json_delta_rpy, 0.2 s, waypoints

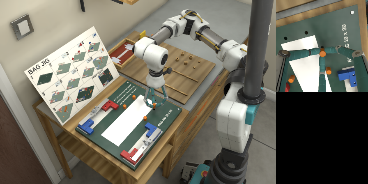R 418 -8 57, 0 0 -100, -65 76 0, 11, tips 0 -11 199, 11 6 199, -10 6 199. Base. Camera 56 705 1004, 36 -57 -73, -85 -53 -1

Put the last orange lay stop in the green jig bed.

{"arm": {"position": {"x": -0.2, "y": -1.4, "z": -2.0}, "rotation": {"roll": 0.2, "pitch": 0.7, "yaw": 0.0}, "grip": 0.00, "thumb": {"thumb_x": 0.0, "thumb_y": 9.7, "thumb_z": -2.8}, "index": {"index_x": -14.9, "index_y": -8.0, "index_z": -6.0}, "middle": {"middle_x": 12.8, "middle_y": -7.7, "middle_z": -5.1}}, "base": {"forward": 0.0, "left": 0.1, "turn_left": 0.0}}
